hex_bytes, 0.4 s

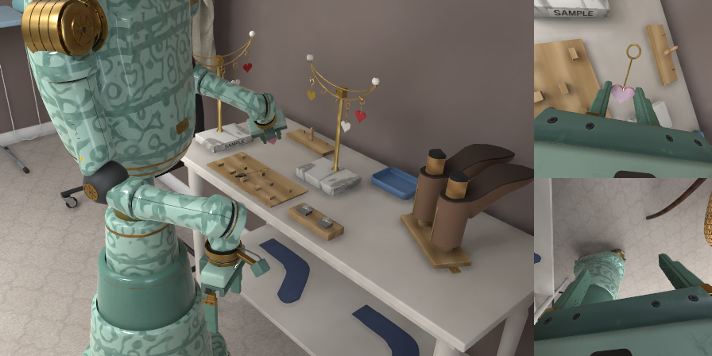R -69 782 872, 0 100 0, -33 0 -94, 110. L 30 769 1640, 16 76 63, 95 -29 10, 36. Base. Camera 881, 1 49 87, 100 -2 0

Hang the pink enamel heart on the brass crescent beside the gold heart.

8008008008008008000007C7A596044ECAD0AE2C24800800800
